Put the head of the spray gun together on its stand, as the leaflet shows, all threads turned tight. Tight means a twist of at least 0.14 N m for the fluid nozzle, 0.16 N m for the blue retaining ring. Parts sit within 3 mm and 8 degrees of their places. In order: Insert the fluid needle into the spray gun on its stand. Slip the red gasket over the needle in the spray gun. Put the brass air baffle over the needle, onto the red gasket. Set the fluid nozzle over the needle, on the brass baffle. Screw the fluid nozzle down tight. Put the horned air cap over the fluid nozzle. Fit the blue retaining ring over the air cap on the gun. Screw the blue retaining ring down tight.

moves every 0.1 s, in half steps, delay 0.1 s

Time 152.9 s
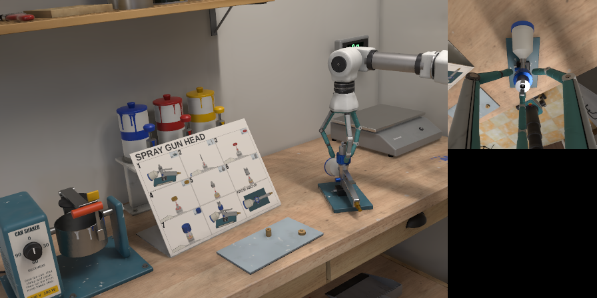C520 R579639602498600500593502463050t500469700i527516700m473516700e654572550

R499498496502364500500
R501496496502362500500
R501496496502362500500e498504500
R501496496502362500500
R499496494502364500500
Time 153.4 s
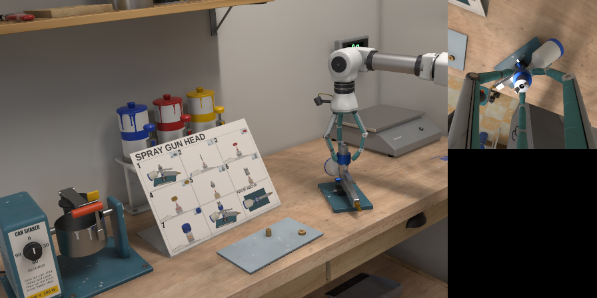C520 R580639602499600500582501557050t500469700i527516700m473516700e654573551

R501498494502364500500
R501498496502364500500
R502498498502364500500
R502498498502370500500e498504500
R501498496502406500500
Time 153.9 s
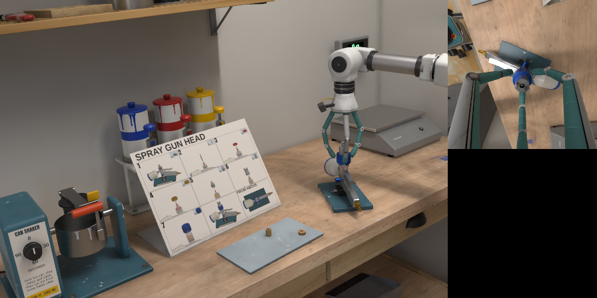C520 R580639601499600500498500600050t500469700i527516700m473516700e654574551

hold
R499496496
R500496498500496500500
hold
hold
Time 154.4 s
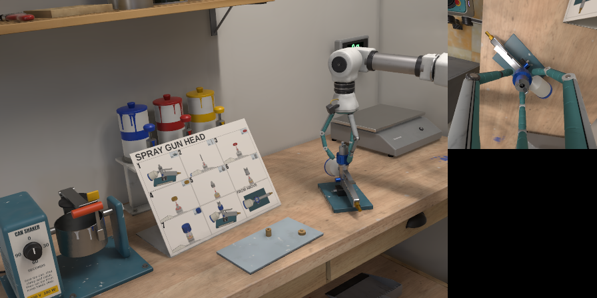C520 R580639602499600500467499594050t500469700i527516700m473516700e654574551

hold
Rt500505500i495497500m505497500
R499498496500502500500
Rt500505500i495497500m505497500
R501498496500510500500t500501500i495497500m501500500
R501498496500546500500i499500500
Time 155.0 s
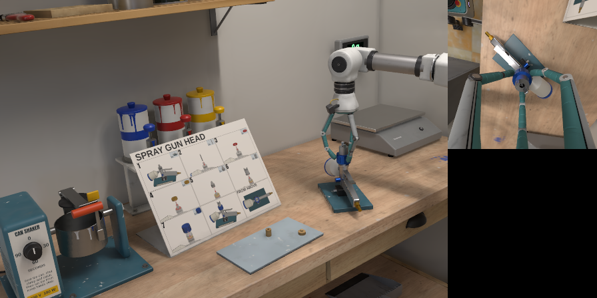C520 R580639602499600500468499595041t500473700i523513700m477514700e654574551

R501498496500588500500t500505499i494497498m506496498
R501498496498620500500t500509497i489495496m512491496
R499496496498632500500t500507498i491495497m509494497
R499496496498636500500t500507498i489495497m510494497e496494499
R499496496498636500500
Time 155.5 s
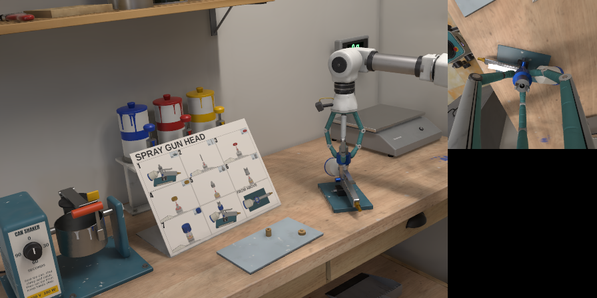C520 R580639601499600500535500594038t500475699i522512699m478514699e655574551

R499496496500636500500
R499496496498636500500m509493497
R499496496498636500500
R499496496498638500500
R499496496500638500500
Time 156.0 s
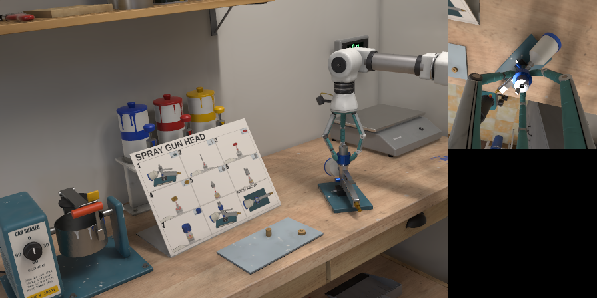C520 R580639602499600500597501524038t500475699i522512699m479514699e654573550

R499496496500638500500e498494498
R499496496500636500500
R499496496498636500500
R499496496498636502500
R499496496498638502500
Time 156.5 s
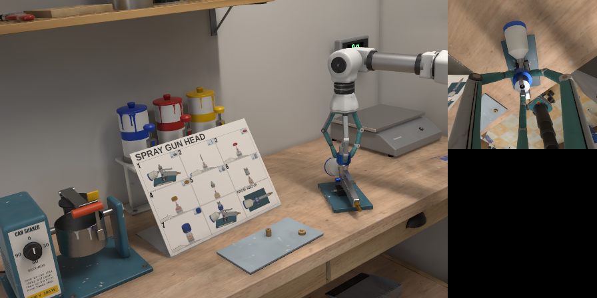C520 R580639602499600500574501432038t500475699i522512699m479514699e654571550

R499496496498638500500t500508498i487495496m511492497
R499496496498636500500t500509498i486494496m512491496e496494499
R499496496498636500500t500510498i484493496m513490496
R499496496500636500500
R499496496498638500500
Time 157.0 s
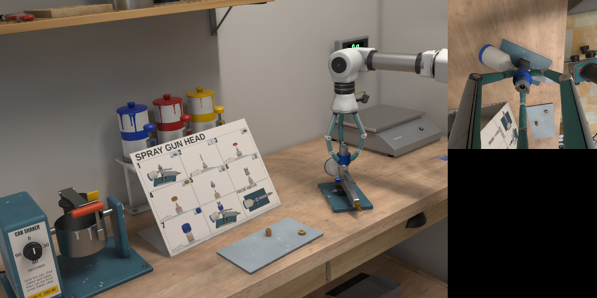C520 R580639601499600500485500401037t500475699i522512699m479513699e654570550

R499496496498638500500t500507498i489496497m509494497
R499496496498638500500i488496497m510494497
R499496496500636500500t500509498i487495496m511493497e498494498
R499496496500636500500t500507498i489496497m509494497
R499496496500636500500
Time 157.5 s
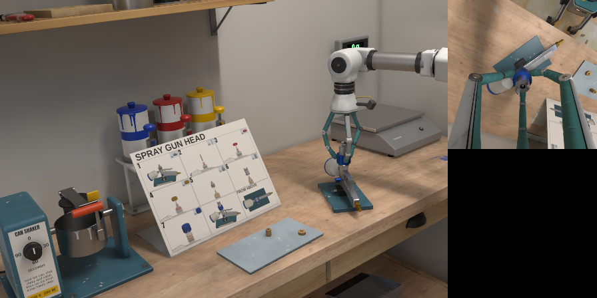C520 R580639601499600500409499458037t500475699i522512699m479513699e654569550

R499496496498638502500
R500496498498630502500i489497497
R500496498498594502500
R499496496500552500500
hold
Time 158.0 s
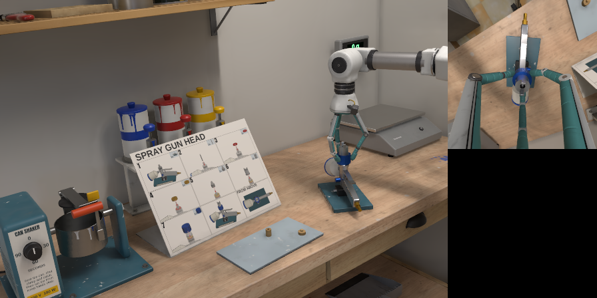C520 R580639601499600500409499541038t500475699i522512699m479513699e654568550

hold
hold
hold
R500496498500498500500t500504500i495498499m505497499
R500496498500490500500t500499500i500499500m501500500
R500496498500454500500i501501500m499501500
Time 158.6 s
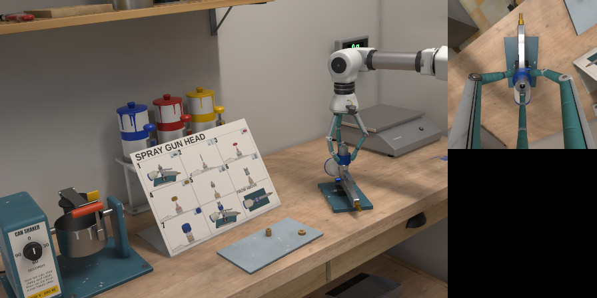C520 R580639601499600500411499545038t500474699i522512700m478513699e654568549

R501496496502414500500t500499500i501501500m499501500e500502500
R501498496502382500500t500499500i502501500m498501500
R501498496502368500500t500498500i502501500m498501500
R502498498502364500500t500497500i504502500m497502500
R502498498502364500500t500498500i503502500
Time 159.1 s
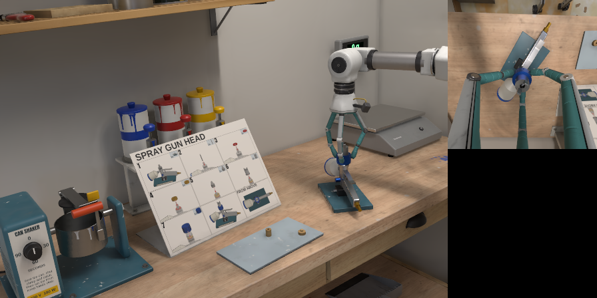C520 R579639601499600500402499479045t500471699i525514700m475515700e654568550

R501498496502364500500m498501500
R499496496502362500500
R499496496502362500500e496504501
R499496496502362500500t500499500
R499496496502364500500
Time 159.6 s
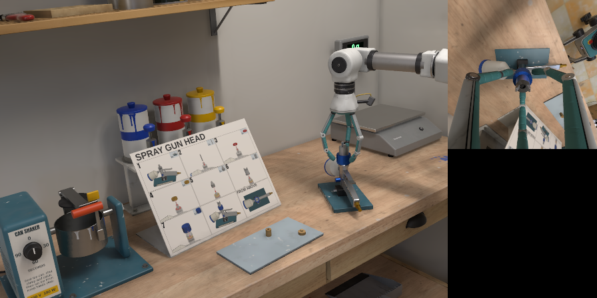C520 R580639602499600500463499407050t500469699i527515700m473516700e654570550

R499496496502364500500
R499498496502364500500
R501498496502362500500
R501498496502362500500
R501498496502362500500e500504500
